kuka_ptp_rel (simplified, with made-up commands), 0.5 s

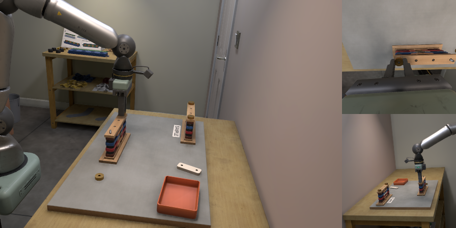R joints 47 5 -28 111 3 64 -168, 157 -390 124, 0 0 -100, -100 -3 0, 22. Torso joints 404. Base. Camera -752 -579 501, 93 2 -38, 5 -99 8

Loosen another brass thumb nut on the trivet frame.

PTP_REL {A1 -0.41, A2 0.00, A3 -0.41, A4 0.02, A5 0.02, A6 -0.09, A7 6.57}
GRIP(37.2)
